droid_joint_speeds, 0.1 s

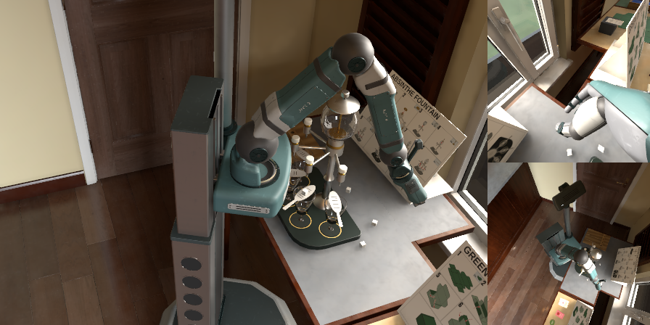R joints -12 33 126 -6 77, 539 141 197, 13 63 -77, 60 -67 -44, 14, tips 16 27 124, 15 67 125, 7 43 74. Torso joints 706. Base. Camera 152 -1140 1415, -8 73 -67, 99 14 4

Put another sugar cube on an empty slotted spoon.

[0.00, 0.00, 0.00, 0.00, 0.00, 0.86, 0.000, 0.000, 0.000, 0.000, 0.000, 0.000, 0.000, 0.000, 0.000, 0.000, -0.006, 0.000, 0.51]
